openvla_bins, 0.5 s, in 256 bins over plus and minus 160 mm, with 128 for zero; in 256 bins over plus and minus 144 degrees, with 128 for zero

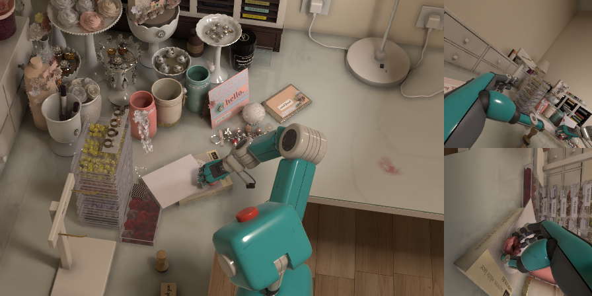R -28 84 1902, -18 26 95, -91 32 -26, 28, tips 10 12 82, 14 49 83, 3 51 82, -8 46 80, -18 47 72. L -176 358 1508, 31 -83 46, 93 35 1, 63, tips 10 8 81, 14 -69 82, 3 -70 83, -8 -70 80, -19 -69 68. Camera 1603, 6 -61 -79

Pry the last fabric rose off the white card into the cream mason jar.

128 124 123 128 134 124 48 128 131 128 127 126 128 128 127 128 128 126 128 128 127 128 128 128 128 128 128 128 255 128 128 128 128 128 128 128 128 128 128 128 128 128 128 128
